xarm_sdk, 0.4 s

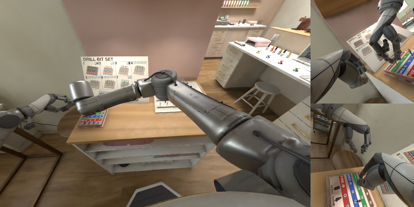R 623 277 56, 6 4 -100, 82 57 7, 0, tips 16 38 135, 18 60 136, 7 47 75, -11 45 66. L 669 382 76, 47 -33 -82, -67 47 -57, 15, tips 16 -35 134, 24 -66 136, 6 -66 135, -11 -67 131. Base. Head -14 45. Camera 134 -16 518, 68 -17 -71, -24 -97 0
right.set_servo_cartesian([622.8, 276.6, 55.6, 176.0, 0.1, 124.7])
right.set_gripper_position(0)
right.move_thumb(16.5, 38.3, 134.6)
right.move_index(17.7, 60.1, 136.0)
right.move_middle(7.1, 47.5, 74.6)
right.move_ring(-10.9, 44.6, 66.4)
left.set_servo_cartesian([669.4, 381.9, 75.8, -145.0, 0.0, -125.3])
left.set_gripper_position(119)
left.move_thumb(16.0, -35.2, 134.1)
left.move_index(24.4, -65.8, 135.6)
left.move_middle(6.4, -66.1, 135.4)
left.move_ring(-11.1, -66.9, 131.3)
base.move(0.0, 0.0, 0.0)
head.move(-14.0, 45.0)

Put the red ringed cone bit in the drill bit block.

right.set_gripper_position(40)
right.move_thumb(16.3, 36.0, 134.7)
right.move_index(16.7, 65.6, 136.1)
right.move_middle(7.1, 47.5, 76.6)
right.move_ring(-11.0, 43.6, 69.4)
left.set_servo_cartesian([669.3, 382.0, 75.8, -145.0, 0.0, -125.3])
left.set_gripper_position(118)
left.move_thumb(15.5, -34.6, 134.9)
left.move_index(24.4, -66.0, 135.6)
left.move_middle(6.3, -66.1, 135.9)
left.move_ring(-11.2, -67.7, 131.4)
head.move(-13.9, 44.9)
